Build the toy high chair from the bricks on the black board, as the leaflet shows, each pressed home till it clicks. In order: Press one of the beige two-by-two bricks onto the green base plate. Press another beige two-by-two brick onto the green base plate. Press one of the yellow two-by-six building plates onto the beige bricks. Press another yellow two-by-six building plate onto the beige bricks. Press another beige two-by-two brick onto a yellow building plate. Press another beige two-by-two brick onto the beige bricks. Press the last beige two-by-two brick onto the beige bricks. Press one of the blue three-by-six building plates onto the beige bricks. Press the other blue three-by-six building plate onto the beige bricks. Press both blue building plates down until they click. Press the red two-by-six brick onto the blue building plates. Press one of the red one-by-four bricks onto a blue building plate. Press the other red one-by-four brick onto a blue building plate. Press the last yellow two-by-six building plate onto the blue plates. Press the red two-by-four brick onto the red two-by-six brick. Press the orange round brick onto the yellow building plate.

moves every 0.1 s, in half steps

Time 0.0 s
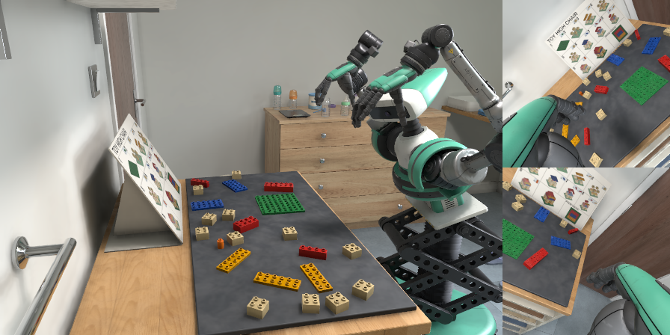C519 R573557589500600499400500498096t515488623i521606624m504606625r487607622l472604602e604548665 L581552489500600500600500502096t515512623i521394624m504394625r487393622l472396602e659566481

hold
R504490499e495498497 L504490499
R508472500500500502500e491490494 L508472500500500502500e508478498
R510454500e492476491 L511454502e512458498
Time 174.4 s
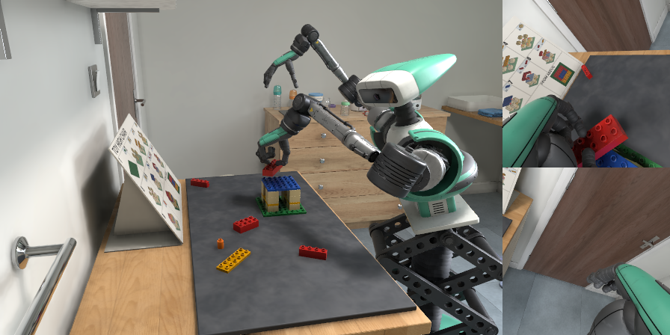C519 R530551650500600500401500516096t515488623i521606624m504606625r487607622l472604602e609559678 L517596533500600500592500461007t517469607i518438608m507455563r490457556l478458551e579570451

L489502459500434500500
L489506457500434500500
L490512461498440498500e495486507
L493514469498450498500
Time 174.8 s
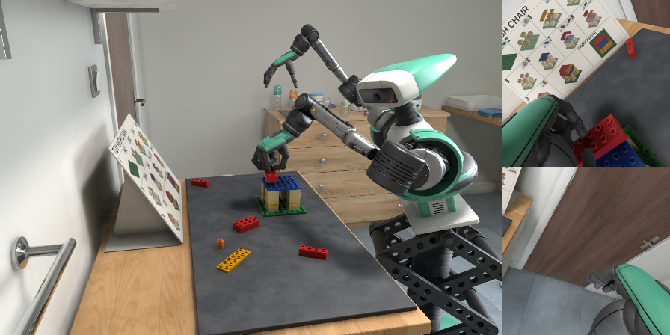C519 R530551650500600500401500516096t515488623i521606624m504606625r487607622l472604602e609559678 L515598523500600500599500510007t517469607i518438608m507455563r490457556l478458551e579569451

L496508482500470500500
L499504494500488500500
hold
hold
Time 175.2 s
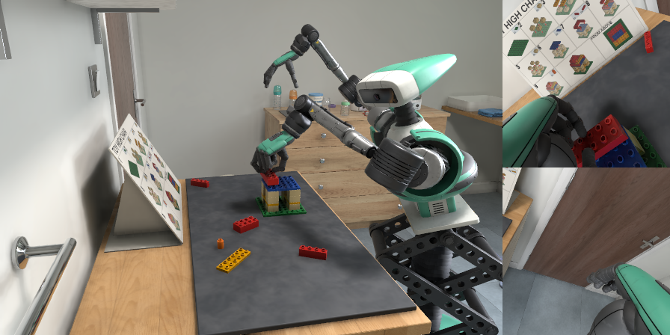C519 R530551650500600500401500516096t515488623i521606624m504606625r487607622l472604602e609559678 L514599522500600501598500519007t517469607i518438608m507455563r490457556l478458551e578568452

L504506499498504500500
L506512499496506501500
L506512499496506503500
L502508500
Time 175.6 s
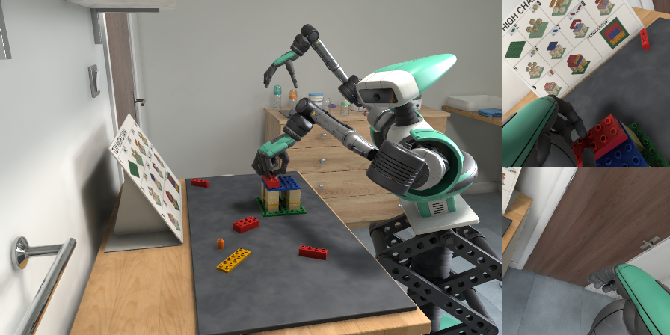C519 R530551650500600500401500516096t515488623i521606624m504606625r487607622l472604602e609559678 L515601522499600499599502516007t517469607i518438608m507455563r490457556l478458551e579569451

hold
L500506500502500498500
L500514500501500496500
L500524500500500492500
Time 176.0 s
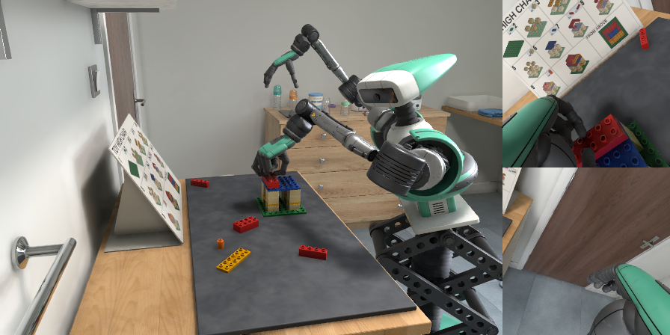C519 R531551650500600500401500516096t515488623i521606624m504606625r487607622l472604602e609559678 L515601522500600499599501516008t517469606i518437607m507455563r490457556l478458551e579569451

L500532500502500489500
L500538500
L502544500497500505500
L504548499493500516500
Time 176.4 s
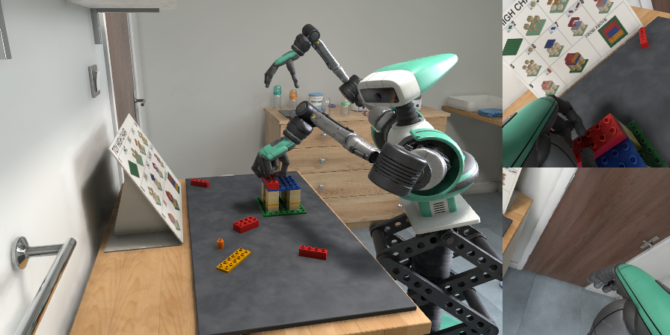C519 R531551650500600500401500516096t515488623i521606624m504606625r487607622l472604602e609559678 L515603522497600500599503516008t517468604i518436606m507455563r490457556l478458551e579570451

L502546500496500503500
L496546499500500482500
L496544499501502484500
R489504498 L494504499500500502500
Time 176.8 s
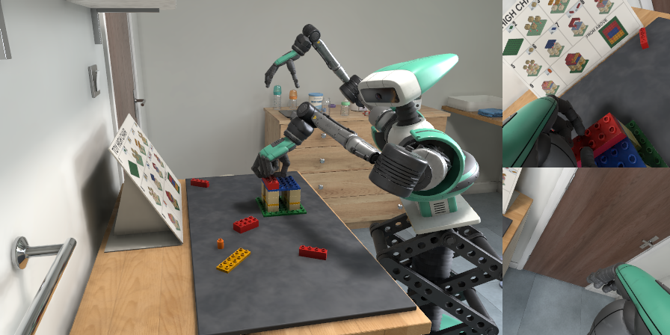C519 R531551650500600500401500516096t515488623i521606624m504606625r487607622l472604602e609559678 L516603522497600500599502516008t517468604i518435605m507455563r490457556l478458551e579571451

hold
R494500499 L494508499
hold
hold
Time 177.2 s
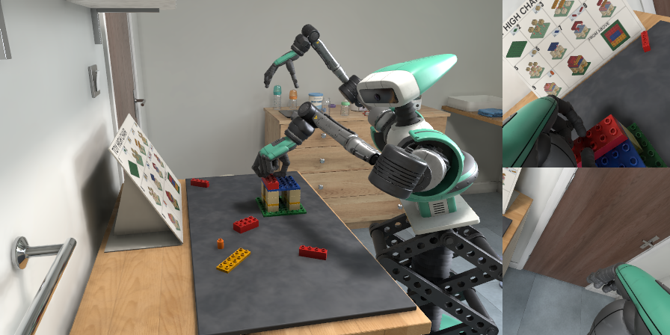C519 R531551650500600500401500516096t515488623i521606624m504606625r487607622l472604602e608559678 L515602522496600500598504517008t517469605i518437607m507455563r490457556l478458551e579571450

L496510499
L498508498
L498506498
L498504498
L500502500
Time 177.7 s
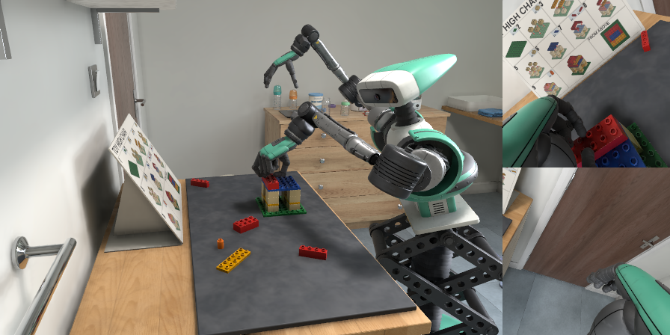C519 R531551650500600500401500516096t515488623i521606624m504606625r487607622l472604602e609559678 L515602522496600500599504517007t517469606i518437608m507455563r490457556l478458551e580571450

L500500500
Lt501493497i501507497
Lt500499499i500501499
Lt500501500i500499500
Lt500502500i500498500
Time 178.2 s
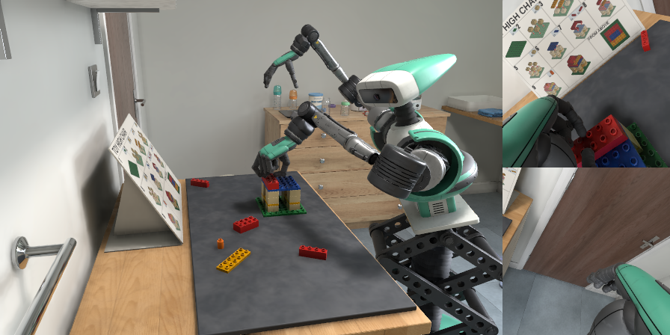C519 R530551650500600500401500516096t515488623i521606624m504606625r487607622l472604602e608559678 L515602522496600500599504517008t517469606i518437608m507455563r490457556l478458551e579571450

Lt500503501i500497500
Lt500502500
L502498500
L502490500
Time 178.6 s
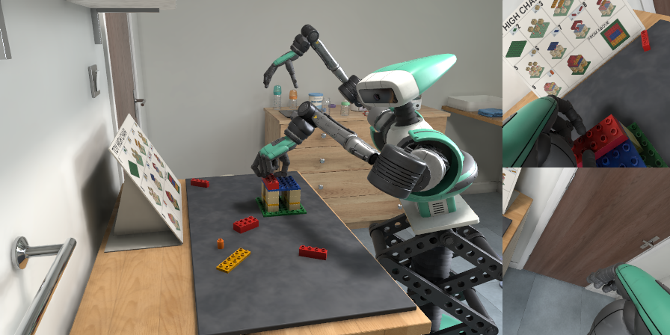C519 R530551650500600500401500516096t515488623i521606624m504606625r487607622l472604602e608559678 L515602522496600500599504517012t517471606i518434608m507455563r490457556l478458551e579571450

L496478499500498500500m500500502r500501501l500501501
L485468495500490498500m500501506r500501502l500500503
L465466487500476498500r500502506l500501504
L437470474499456496500m500500506r500501504l501503504e466464542
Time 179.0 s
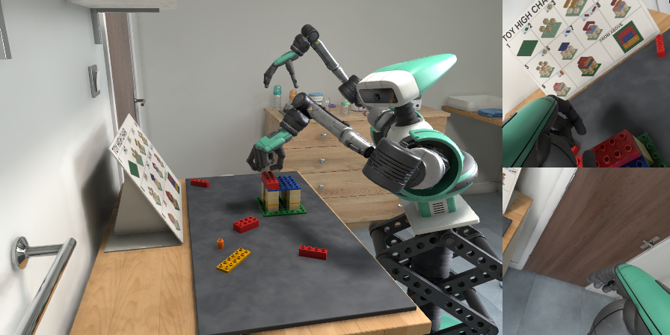C519 R530551650500600500401500516096t515488623i521606624m504606625r487607622l472604602e609559678 L511596520497600500596503528011t517472606i518434608m507456569r490459560l478459554e577568453

L422480469499446494500m500500506l501502505e459466549
L431494473499452496500r500502503
L455508481500468498500r500502503
L480506490500484500500r500501503l500500502
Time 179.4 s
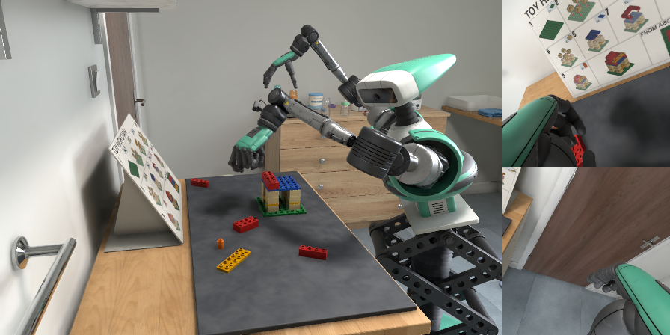C519 R530551650500600500401500516096t515488623i521606624m504606625r487607622l472604602e609559678 L498595515501600500584499554011t517472606i518434608m507456574r490461563l479461559e570564461

hold
Lr500499501
Lr500499501
Lr500499501 B501498498
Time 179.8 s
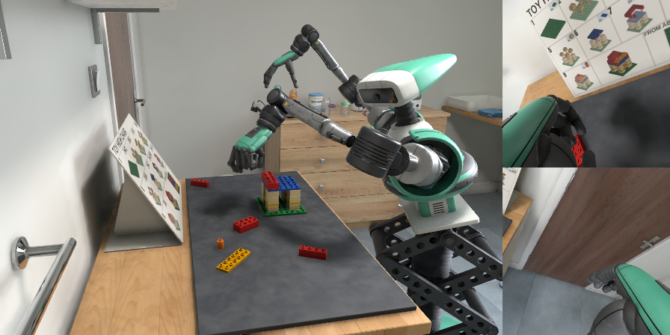C519 R530551650500600500401500516096t515488623i521606624m504606625r487607622l472604602e609559678 L498595515501600500583500555011t517472606i518434608m507456574r490460565l479461560e570564462

B505488489
B510473477
B515458464
B518449457
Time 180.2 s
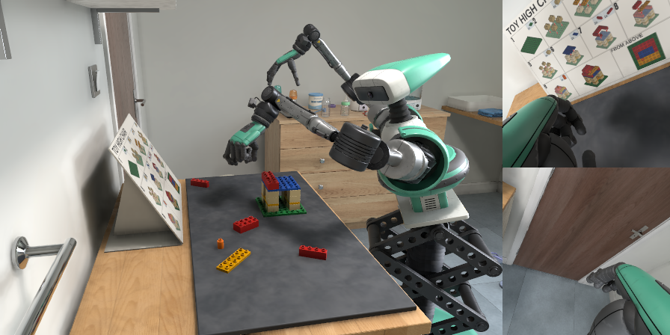C519 R535551671500600501403500523096t515488623i521606624m504606625r487607622l472604602e613559690 L493595538501600500587499549011t517472606i518434608m507456574r490460566l479461560e563564476

B519448456
B517454461
B512466471
B506482484
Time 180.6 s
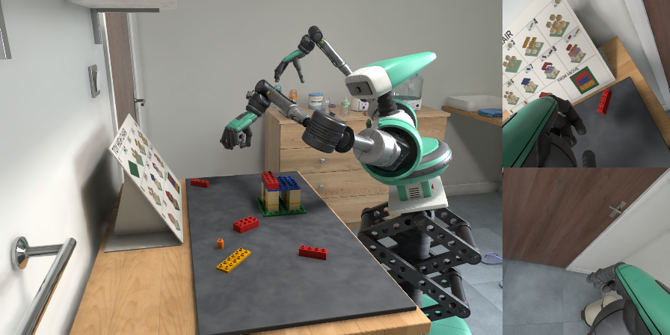C519 R544552702500600499406500533096t515488623i521606624m504606625r487607622l472604602e625559714 L489595575501600499592500540011t517472606i518434608m507456574r490460566l479461560e550564507

hold
L500500488
hold
hold
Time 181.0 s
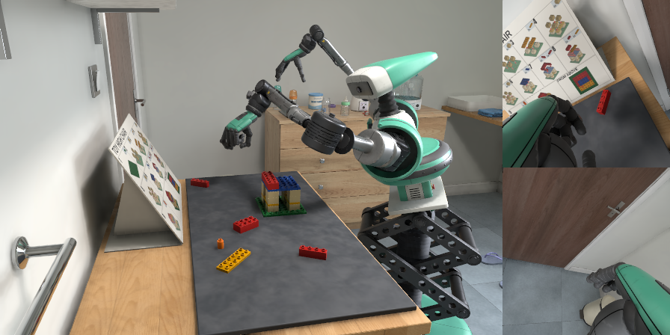C519 R544551700500600500406500533096t515488623i521606624m504606625r487607622l472604602e626559715 L489595573501600500592500540011t517472606i518434608m507456574r490460566l479461560e550564509

hold
hold
hold
hold
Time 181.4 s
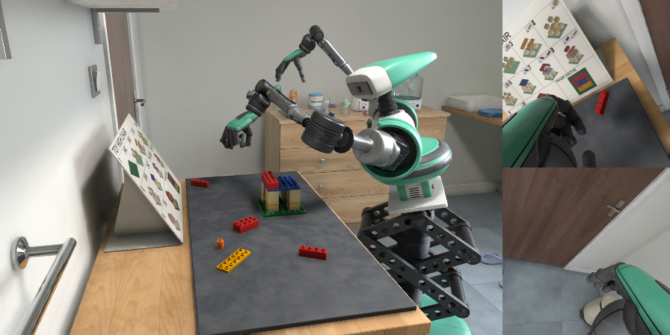C519 R544551701500600500406500533096t515488623i521606624m504606625r487607622l472604602e626559715 L489595574501600499592500539011t517472606i518434608m507456574r490460566l479461560e550564509

hold
hold
L465520491500476500500i500501500
L429542482500450500500t500497500i500503499m500500499l500500499
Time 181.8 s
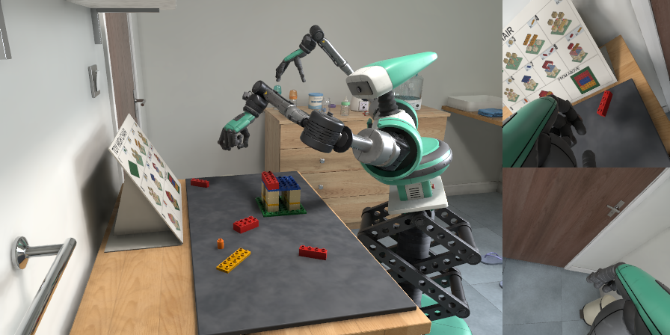C519 R544551701500600500406500533096t515488623i521606624m504606625r487607622l472604602e626559715 L485597573501600500587499549011t517472606i518435608m507456574r490460566l479461560e549564510

L405560477500434500500t500499500i500501500m499500501l501500500
L399564476500432502500t500497499i500503499m499500500l500500499
L401564476498432502500t500501500i500500501m500500501l500500501e461518596
L409560476498436502500
